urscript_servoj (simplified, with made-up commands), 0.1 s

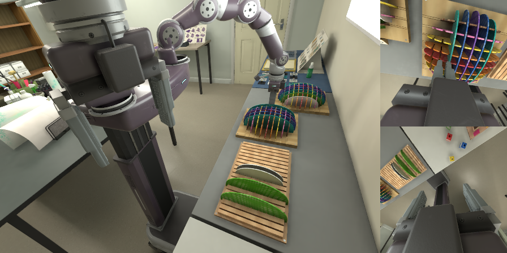R joints 36 -8 19 115 0 55 -10, 290 -351 477, 0 0 -100, -43 -90 0, 94. L joints 31 66 20 62 0 32 -34, 470 434 127, 0 0 -100, -6 -100 0, 9. Torso joints 949. Base. Camera 451 -490 613, -39 72 -58, 91 39 -13
right: servoj([0.6209, -0.1443, 0.3339, 1.9993, 0.0015, 0.9571, -0.1809])
right: rq_move(0)
left: servoj([0.5392, 1.1484, 0.3556, 1.0868, -0.0029, 0.5511, -0.6000])
left: rq_move(229)
set_torso([0.949])
set_base([0.000, 0.000, 0.0000])

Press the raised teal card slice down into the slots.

right: servoj([0.6184, -0.1430, 0.3338, 1.9980, 0.0007, 0.9575, -0.1779])
left: servoj([0.5386, 1.1867, 0.3529, 1.0592, -0.0046, 0.5407, -0.5977])
